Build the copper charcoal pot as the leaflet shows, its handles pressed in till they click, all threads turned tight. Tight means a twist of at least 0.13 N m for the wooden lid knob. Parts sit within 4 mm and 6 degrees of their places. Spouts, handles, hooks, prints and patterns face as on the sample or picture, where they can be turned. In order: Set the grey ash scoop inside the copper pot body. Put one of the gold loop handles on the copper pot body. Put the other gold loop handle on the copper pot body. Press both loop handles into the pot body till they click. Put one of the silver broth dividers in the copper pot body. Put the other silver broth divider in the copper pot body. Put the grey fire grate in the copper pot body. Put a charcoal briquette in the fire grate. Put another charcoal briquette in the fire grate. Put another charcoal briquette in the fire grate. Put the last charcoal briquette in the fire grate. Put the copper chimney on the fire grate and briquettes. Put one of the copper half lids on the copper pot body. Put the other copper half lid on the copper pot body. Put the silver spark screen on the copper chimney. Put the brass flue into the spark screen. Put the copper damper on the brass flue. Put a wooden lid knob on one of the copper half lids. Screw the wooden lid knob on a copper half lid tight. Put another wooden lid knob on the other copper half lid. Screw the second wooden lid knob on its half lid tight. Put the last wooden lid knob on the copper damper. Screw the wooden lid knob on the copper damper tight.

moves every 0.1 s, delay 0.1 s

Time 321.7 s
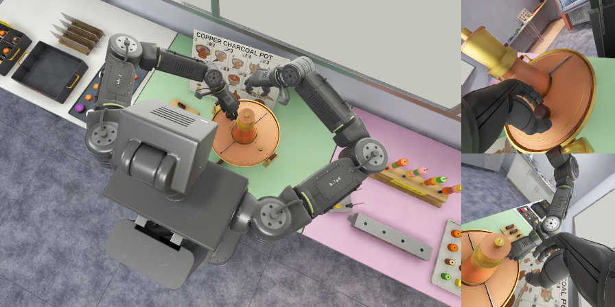C574 R518715363498600504406497535030t513518605i520561605m506560605r491534555l482533550e582676293 L493762362499600501418499558031t514483605i520439605m506439605r492466551l482467546e414677373

L500498498499464498500r500501504l500499503e515457506
L500497498498478498500t499500500r500500502l500500503
Ll501500501
Ll501501502
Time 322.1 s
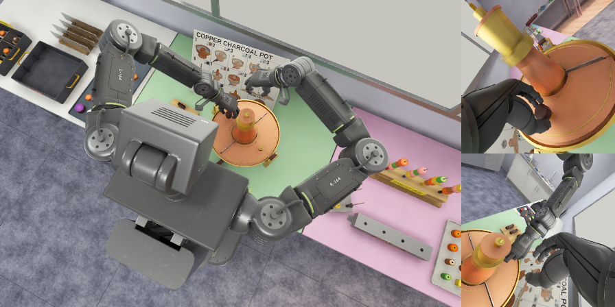C574 R518715362498600504406497535030t513518605i520561605m506560605r491534555l482533550e582676293 L494761362501600500405501530031t513483605i520439605m506439605r492466555l482467549e418667374

hold
L499500498l500500501
Lt500496500i500503500m500504500
L499500498501501500500t500495500i500505500m500506500
